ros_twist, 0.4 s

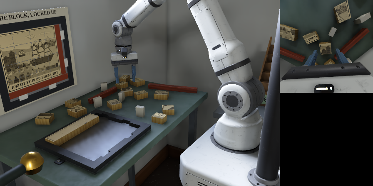R 580 -37 74, -1 1 -100, 65 76 0, 62. Base. Camera -201 803 461, 60 -71 -37, -78 -63 -4

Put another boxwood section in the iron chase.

twist: {linear: {x: 0.002, y: -0.012, z: -0.010}, angular: {x: -0.01, y: 0.00, z: 0.03}}
gripper: {position: 0.062}
cmd_vel: {linear: {x: 0.000, y: 0.000}, angular: {z: 0.000}}
